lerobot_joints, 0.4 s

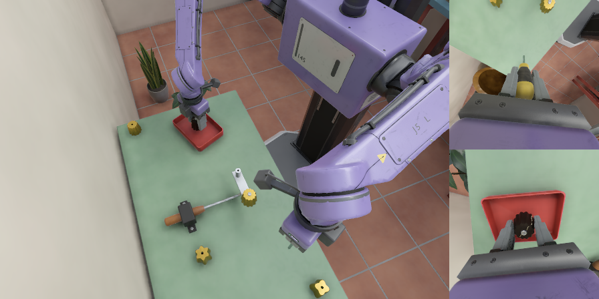R joints 131 26 35 107 -40 -62 56, 478 -159 51, -1 -1 -100, -20 98 0, 42. L joints 157 15 2 78 14 -96 127, 536 339 296, -2 1 -100, -99 -17 1, 28. Torso joints 676. Base. Camera 713 376 823, -27 -43 -86, -81 58 -3
{"right_j1.pos": 131.4, "right_j2.pos": 25.7, "right_j3.pos": 34.8, "right_j4.pos": 107.1, "right_j5.pos": -39.8, "right_j6.pos": -62.1, "right_j7.pos": 56.3, "right_grip.pos": 44, "left_j1.pos": 157.3, "left_j2.pos": 15.3, "left_j3.pos": 1.8, "left_j4.pos": 77.9, "left_j5.pos": 13.7, "left_j6.pos": -96.3, "left_j7.pos": 127.5, "left_grip.pos": 30, "t1.pos": 675.7, "forward.pos": 0.0, "left.pos": 0.0, "turn_left.pos": 0.0}

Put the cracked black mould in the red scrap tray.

{"right_j1.pos": 128.7, "right_j2.pos": 24.6, "right_j3.pos": 33.5, "right_j4.pos": 106.9, "right_j5.pos": -42.9, "right_j6.pos": -57.8, "right_j7.pos": 56.0, "right_grip.pos": 34, "left_j1.pos": 157.3, "left_j2.pos": 15.3, "left_j3.pos": 1.8, "left_j4.pos": 77.9, "left_j5.pos": 13.7, "left_j6.pos": -96.3, "left_j7.pos": 127.5, "left_grip.pos": 0, "t1.pos": 675.9, "forward.pos": 0.0, "left.pos": 0.0, "turn_left.pos": 0.0}
